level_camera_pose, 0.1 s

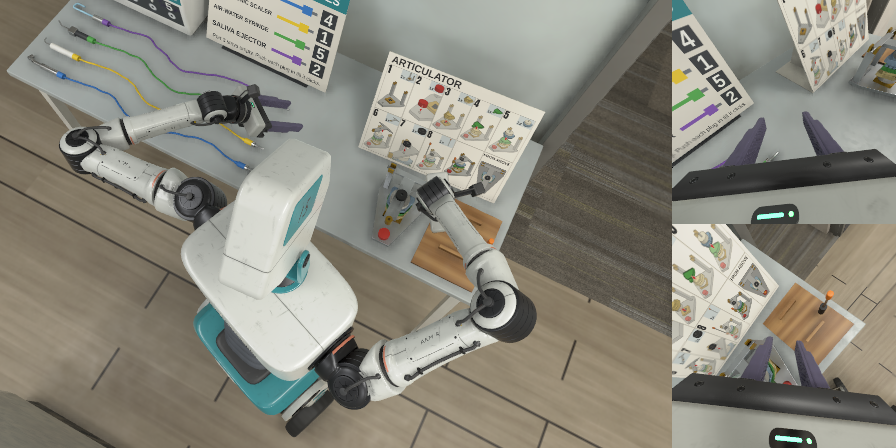R 328 1245 522, 31 92 26, 8 24 -97, 42. L -58 1300 814, 69 64 33, 43 0 -90, 68. Base. Camera 1426, 5 93 36, 100 -5 0
R582811381531592526508524403042 L485825454569564533543500410068 B500500500

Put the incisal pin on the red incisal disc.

R590811376535586538537525410042 L486825453569564533543500410068
